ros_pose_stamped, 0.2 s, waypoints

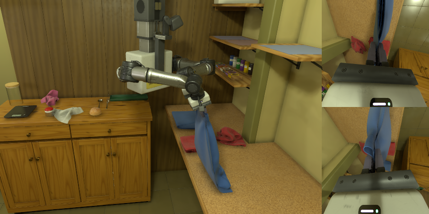R 662 -209 404, 13 37 -92, -52 -77 -38, 5. L 556 -135 403, 39 17 -91, -61 -70 -39, 5. Base. Camera 1304 -1105 891, -67 63 -39, 68 73 2
right_pose: {position: {x: 0.6624, y: -0.2091, z: 0.4040}, orientation: {x: -0.940, y: 0.277, z: -0.011, w: 0.199}}
right_gripper: {position: 0.0053}
left_pose: {position: {x: 0.5562, y: -0.1347, z: 0.4031}, orientation: {x: -0.908, y: 0.359, z: -0.153, w: 0.152}}
left_gripper: {position: 0.0049}
base: {forward: 0.0000, left: 0.0000, turn_left: 0.000}

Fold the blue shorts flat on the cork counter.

right_pose: {position: {x: 0.6469, y: -0.2310, z: 0.3640}, orientation: {x: -0.945, y: 0.280, z: -0.001, w: 0.170}}
right_gripper: {position: 0.0019}
left_pose: {position: {x: 0.5399, y: -0.1573, z: 0.3627}, orientation: {x: -0.915, y: 0.357, z: -0.146, w: 0.119}}
left_gripper: {position: 0.0000}
base: {forward: -0.0003, left: -0.0004, turn_left: 0.000}
